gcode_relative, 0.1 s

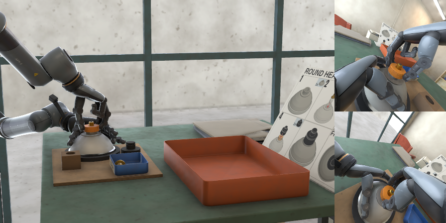R 538 -101 99, 0 0 -100, 87 49 0, 39, tips 17 16 124, 26 71 125, 6 72 125, -14 43 56. L 537 -104 51, 11 -91 -40, -99 -8 -9, 96, tips 21 16 121, 31 -120 117, 6 -109 123, -22 -144 97. Base. Camera 590 -1480 388, 13 98 -18, 99 -13 -1

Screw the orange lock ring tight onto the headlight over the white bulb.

T1 G91 G1 X0.1 Y0.8 Z0.0 A-0.2 B0.0 C-11.2 S23.8
